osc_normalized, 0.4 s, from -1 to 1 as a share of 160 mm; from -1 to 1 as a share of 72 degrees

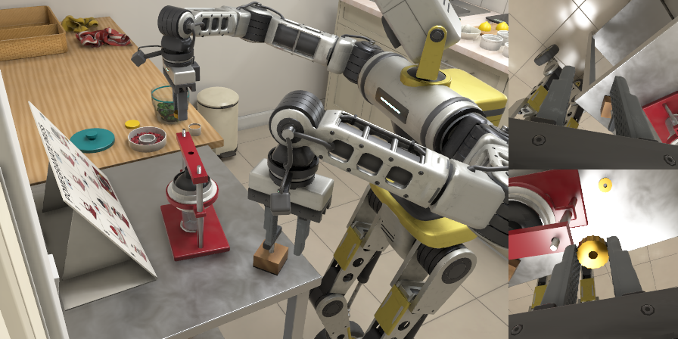R 516 -231 263, -1 0 -100, 4 -100 0, 27. L 465 281 293, 0 0 -100, 69 -72 0, 36. Base. Camera 719 794 803, -30 -77 -56, -94 33 4

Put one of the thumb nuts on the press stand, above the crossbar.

[0.093, 0.258, 0.018, 0.002, 0.000, 0.191, 0.61, 0.000, 0.000, 0.000, 0.000, 0.000, 0.000, 0.34, 0.000, 0.000, 0.000]
